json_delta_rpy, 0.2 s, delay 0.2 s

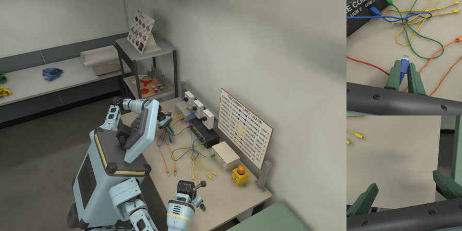R 385 -372 148, 33 9 -94, 26 -97 0, 110. L 530 228 105, 30 -57 -77, -88 -47 0, 15. Base. Camera 12 -962 1310, 32 71 -63, 89 -44 -4

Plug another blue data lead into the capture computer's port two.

{"left": {"position": {"x": 5.6, "y": -6.3, "z": 0.0}, "rotation": {"roll": -0.2, "pitch": -0.1, "yaw": 8.5}, "grip": 0.00}}
